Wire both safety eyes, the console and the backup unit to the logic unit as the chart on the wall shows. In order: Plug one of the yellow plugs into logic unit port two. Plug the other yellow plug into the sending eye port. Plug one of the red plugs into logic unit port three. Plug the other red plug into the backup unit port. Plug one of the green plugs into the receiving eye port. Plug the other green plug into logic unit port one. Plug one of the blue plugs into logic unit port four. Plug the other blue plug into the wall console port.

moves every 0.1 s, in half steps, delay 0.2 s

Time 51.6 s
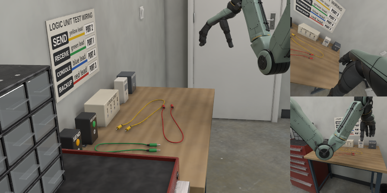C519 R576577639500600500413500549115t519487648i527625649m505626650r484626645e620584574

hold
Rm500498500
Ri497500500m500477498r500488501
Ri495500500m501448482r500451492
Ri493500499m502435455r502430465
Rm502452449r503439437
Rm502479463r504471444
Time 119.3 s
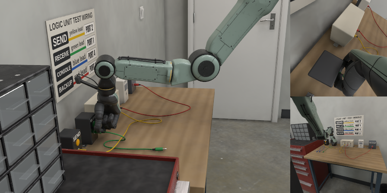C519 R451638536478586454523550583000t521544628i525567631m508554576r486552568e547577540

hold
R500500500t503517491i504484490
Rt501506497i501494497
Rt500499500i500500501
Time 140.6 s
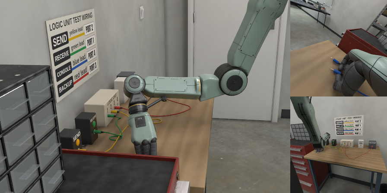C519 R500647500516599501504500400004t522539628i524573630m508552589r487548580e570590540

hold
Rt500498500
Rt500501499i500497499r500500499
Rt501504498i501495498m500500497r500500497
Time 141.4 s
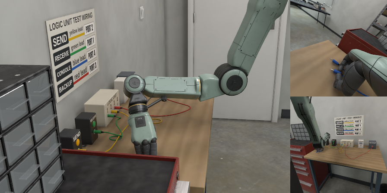C519 R500647500516599501504500400000t522543628i524568630m508553586r487548576e570590539

R500494500m500500496r500500497
R500488500t501506497m500500496r500500497
R500478500m500500496r500501497
R500472500
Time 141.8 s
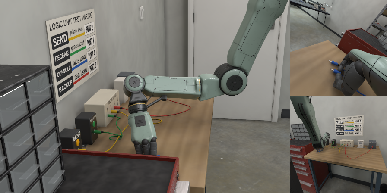C519 R500646500516599501504500400000t522543628i525568630m508553582r487549573e570590539

R500480500t501506498m500501497r500501497
hold
hold
R499490516m500501499r500502498
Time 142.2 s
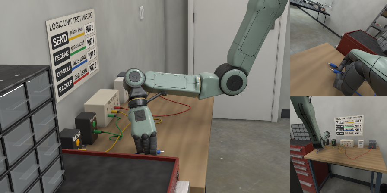C519 R500641500516599501504500400000t522544628i525568630m508553577r487550570e570590539

R497480535500502500500t501512494i502489494m500500501r500501500
R497478549500512500500t503519489i504483489
R496480556502524500500t503521487i504480487
R497486558502540500500t503521488i504479487m500500499r500501500
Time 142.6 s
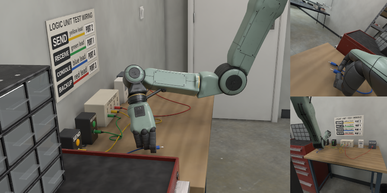C519 R500638507516599500500500400000t522545628i524568630m508554577r487551568e571590542

R497490558502554500500r500501499
R499494557504562499500i504479487
R497498558504564499500
R497500560504564499500
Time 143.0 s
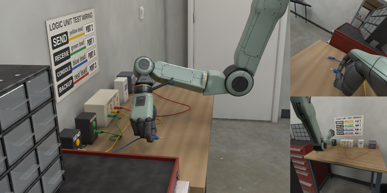C519 R499635518516599496468501405000t523545628i525568631m508554576r487552568e578593545

R497500560506564499500
R497500558506564499500
R497500558504564499500
R497500560504566499500
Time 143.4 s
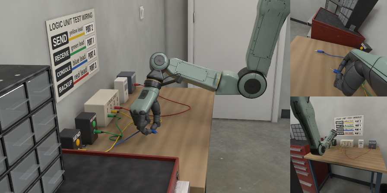C519 R498635533513599491423505437000t522545628i524568631m508554576r487552568e594596546

R497500560504566499500
R497500560504564497500
R497500558504564497500
R495500558504564497500
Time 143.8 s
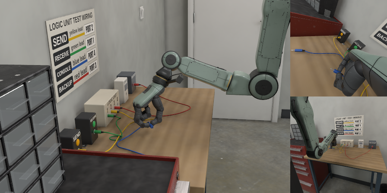C519 R498635546510599486402507481000t522545628i524568631m508554576r487552568e602597545

R495500560504564497500
R497500560504564497500
R499500557501566496500
R497500558501566496500
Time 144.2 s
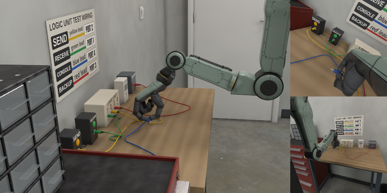C519 R497635557505599484403509524000t522545628i524568631m508554576r487552568e605597544

R495500558501564496500
R495500558501564496500
R497500558501566496500
R497500558501566496500
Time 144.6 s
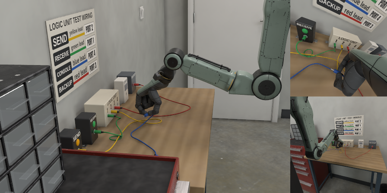C519 R496635572499598482431513572000t522545628i524568631m508554576r487552568e602597545

R497504558499564496500
R495504558499564496500
R497506558499566496500
R496506556500564498500
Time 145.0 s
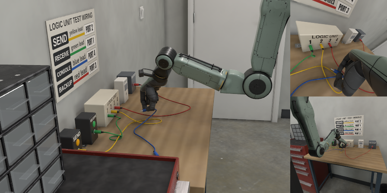C519 R496635583493598482468515594000t522545628i524568631m508554576r487552568e596596546

R496508552500560498500
R497508545497552496500
R497506539498542498500
R498506533500526498500
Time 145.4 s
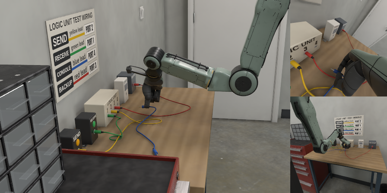C519 R495637596486598486519517597000t522545628i524568631m508554576r487552568e582594551

R499506527502512498500
R499502518
R500500508
R500500502500500500500
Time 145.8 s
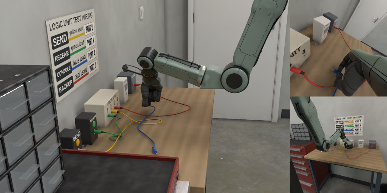C519 R494638603485598487532517593000t522545628i524568631m508554576r487552568e578592553

hold
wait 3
R482500503500498502500
R464500505
R449498508502496502500
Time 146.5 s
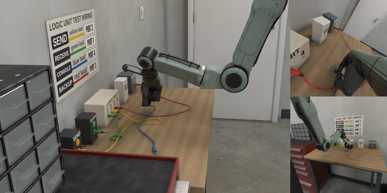C519 R494638603485598487532517593000t522545628i524568631m508554576r487552568e578592553

R439498512503494504500
R439498512
R443498511500498502500
R451498511
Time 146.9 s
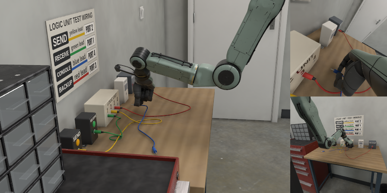C519 R484638605483598488529516594000t522545628i524568631m508554576r487552568e570589555

R461498510
R473498505
R482500503
R488500502
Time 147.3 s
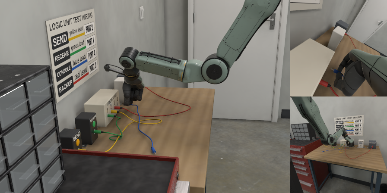C519 R473638607483598488528517595000t522545628i524568631m508554576r487552568e560584558

R490498502
R492498502
R492498502
R492498502
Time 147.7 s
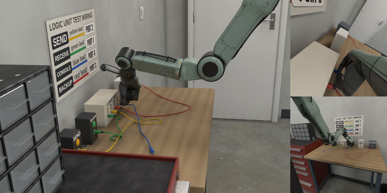C519 R470638608483598488528516595000t522545628i524568631m508554576r487552568e557582559

Rt504520488i505479485
hold
hold
R490500502
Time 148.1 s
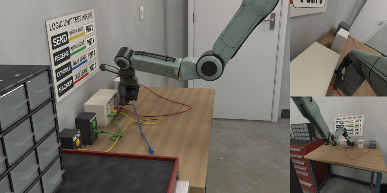C519 R469638608483598488528516595000t522545628i524568631m508554576r487552568e557582559

R484500503
R482498501
R480496500
R476496503
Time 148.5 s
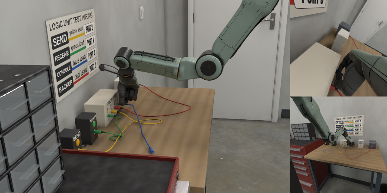C519 R468638608483598488528516595000t522545628i524568631m508554576r487552568e555581560

R474498503
R478498502500498500500
R482496501
R490498500
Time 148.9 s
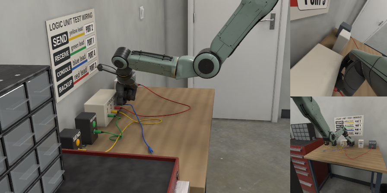C519 R466638609483598488528516594000t520545628i524568631m508554576r487552568e553580560

R500498500
R502498500
R504498499
hold
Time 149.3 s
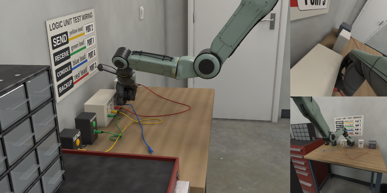C519 R467638609483598488528517595000t521545628i524568631m508554576r487552568e554580560

hold
hold
R500500500t501511495i502489494
R498500500t500500501i500499500
Rt500499500i500501500
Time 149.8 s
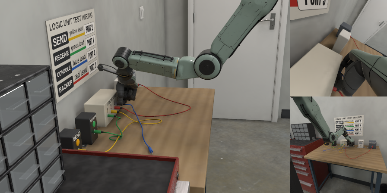C519 R467638608483598488527517595000t522545628i524568631m508554576r487552568e555581560

hold
Rt500499499i500501499
R502498498
R517490495t501496500i500503500
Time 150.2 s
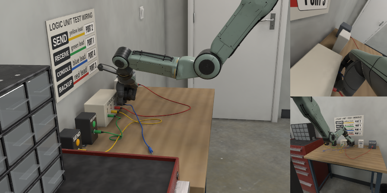C519 R467638609483598488527517595000t521543628i524570631m508554576r487552568e554580560

R535482493500496500500i500503500
R549474491502480500500t500498500i499503500m500500501r500499501
R555470481504464499500m500499506r500498506
R553478457504452501500m500498509
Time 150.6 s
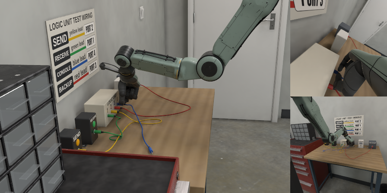C519 R470636608483598488526516595003t522540628i524572631m508554576r487552568e558583559

R546486430504442501500t500500501m500498509r500499507
R536494410504438501500m499500507r500499506
R523502400504436501500r500499505
R517506399504436501500i500499500
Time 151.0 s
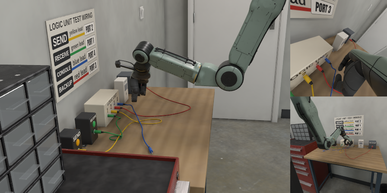C519 R483630596488598486486513598004t522540628i524574631m508551586r487550575e581593551

R517506397503436504500m500500502r500500502
R517506397503436504500m500500501r500500501
R517506397503436504500
R515504397501436506500
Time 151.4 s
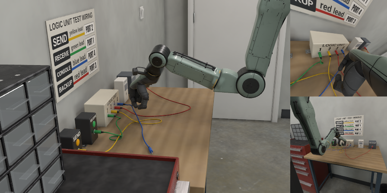C519 R487631573494599485442508581004t522540629i524573631m508552589r487549579e595596545

R515504397499436506500
R515506399499436504500
R515506399499436504500
R515508399497438505500
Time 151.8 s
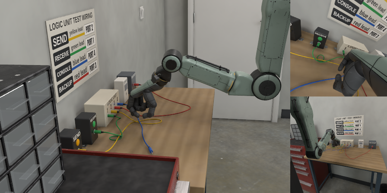C519 R490632554497599486413505550004t522540629i524573631m508552589r487549579e603597544

R514510406497442505500
R513516420497448505500
R510522437497458505500
R507526460496474503500
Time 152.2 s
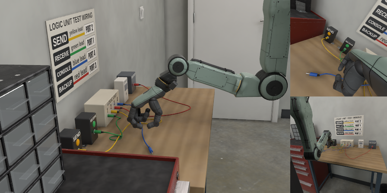C519 R494634532501599486400502506004t522540629i524573631m508552589r487549579e607597543

R502526477496488501500
R502518489
R501508496
hold
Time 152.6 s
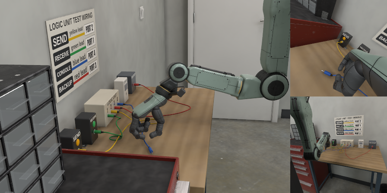C519 R495639523502599485401500484004t522540629i524573631m508552589r487549579e608597543

hold
hold
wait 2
R504506487500498500500
R505514475500496500500
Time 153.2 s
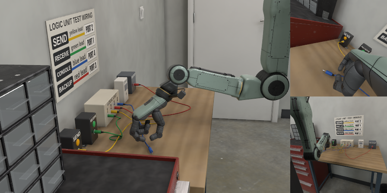C519 R496640522502599484401500484004t522540629i524573631m508552589r487549579e608597543

R507522474500496500500
R506526480
R502524489500498500500
R501520496
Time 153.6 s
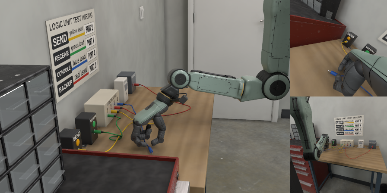C519 R497643517503599484402500482004t522540629i524573631m508552589r487549579e609597543

R500510500
hold
Rt500499500
hold
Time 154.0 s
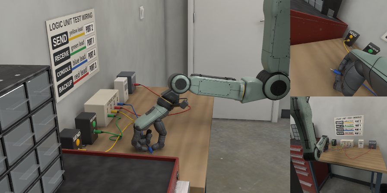C519 R497647517503599484402500481003t522540629i524573631m508552589r487549579e610597544

Rt501499500
R500500500
R500498500
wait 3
Rt500503500i501496500
Rt500505500i501495500
Ri501495500
Rt499504500i500495500
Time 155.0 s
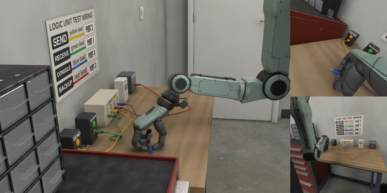C519 R497647517503599484402500481000t523542629i525570631m508552589r487549579e610597544

Rt500500499i500498498
Rt500502498i500496497m500500498r500500498
Rt501505497i501494496m500500496r500500496
hold
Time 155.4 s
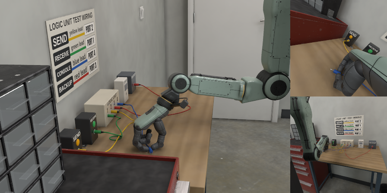C519 R497646517503599484402500481000t522542629i524568630m508552589r487549579e610597544

Rt501507497i501494498m500500496r500500496
R500498500m500500496r500500497
R500494500r500500497
R500488500m500500496r500501497
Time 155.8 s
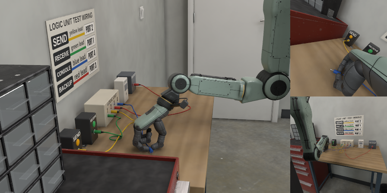C519 R497647517503599484402500481000t522543628i525567630m508552584r487549575e610597544

R500482500
R500474500m500500496r500501497
R500476500
Rm500501497r500501497
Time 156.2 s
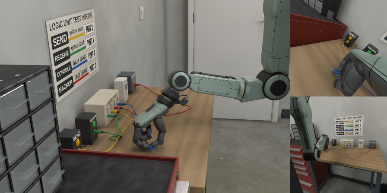C519 R497642517503599484402500481000t522543628i525567631m508552579r487550571e609597544

R500498500
hold
Rm500501499r499501499
R500494508t502512494i502489494m500500501r500500501
R501484526t503519489i504483489
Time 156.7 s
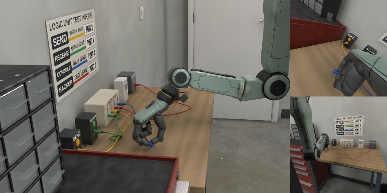C519 R497641517503599484402500481000t522543628i525567631m508553576r487551568e609597543

R501478549500508500500t503522487i504480487m500500501r500500501
R503478571500518498500t503522487m500501499r500501499
R503482591500534498500i505479487
R504488607502552500500i504479486
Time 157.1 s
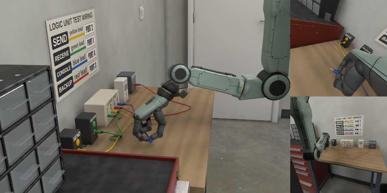C519 R497638522502599484401500483000t523544628i525567630m508553577r487551569e610597543

R506494617504562499500
R507498621504566499500
R505500623504568499500
R505500623504568499500
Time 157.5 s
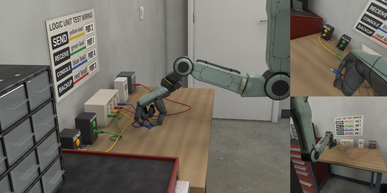C519 R498635548497599484403501525000t523545628i525567631m508554576r487552568e614597542

R505500623504568497500
R503500624504568497500
R503498624504568497500
R503500624504568497500
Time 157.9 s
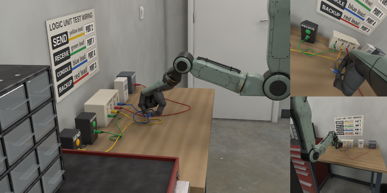C519 R499635576490599488428502569000t523545628i525567631m508554576r487552568e610597543

R503500624504570497500
R503500622504570497500
R503502622504568497500
R503504620504566497500
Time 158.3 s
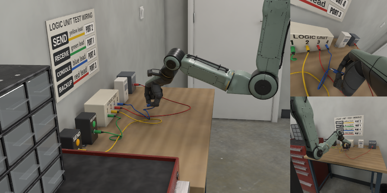C519 R500635603487599494472502596000t523545628i525567631m508554576r487552568e596596548

R503506609502560498500
R502510593502552498500
R501510571504538497500
R500508551504518499500
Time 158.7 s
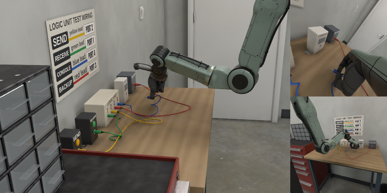C519 R501636626487599499514503599000t523545628i525567631m508554576r487552568e584594556

R500506531502506500500
R501502514
R499500504
hold
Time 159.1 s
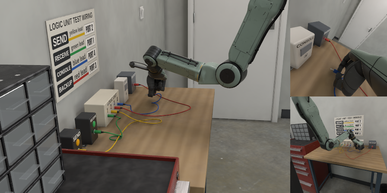C519 R502638638488599502531502595000t523545628i525567631m508554576r487552568e576590562

R500500500
hold
hold
hold
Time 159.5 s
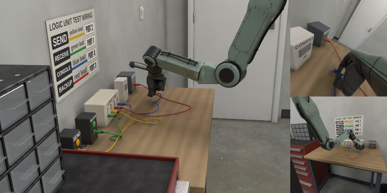C519 R502638639488599503531501595000t523545628i525567631m508554576r487552568e576590562

R484500503500498502500
R465498507503494504500
R451498511503490506500
R445498513503488506500
R443498513503492504500
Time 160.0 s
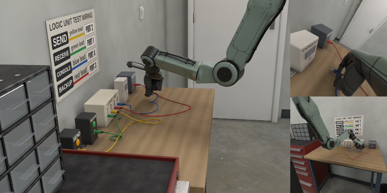C519 R495638640486599503527501596000t523545628i525567631m508554576r487552568e573589564

R445498513501496504500
R453498511
R463500507
R473498505
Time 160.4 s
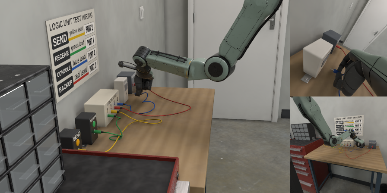C519 R483638643483599503523501597000t523545628i525567631m508554576r487552568e565584568

R482498503
R490500502
R490498502
R490498500
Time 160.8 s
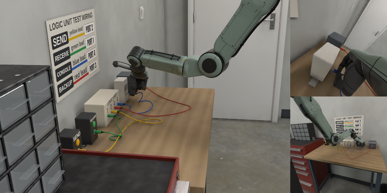C519 R479638644483599503523501597000t523545628i525567631m508554576r487552568e561582569

R492500500
R494498501
hold
hold
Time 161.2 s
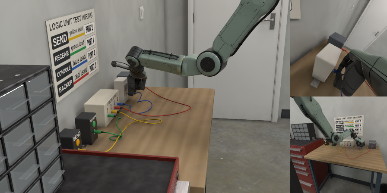C519 R477638644483599503523501597000t523545628i525567631m508554576r487552568e559581570

R490500502
R484498503
R480498502
R480498500
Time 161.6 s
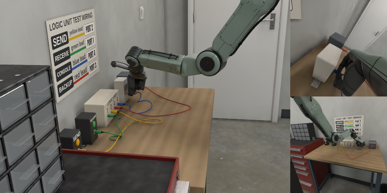C519 R476638644483598503523501597000t523545628i525567631m508554576r487552568e559581570

R476496501
R474498501
Rt504520488i505478484
hold
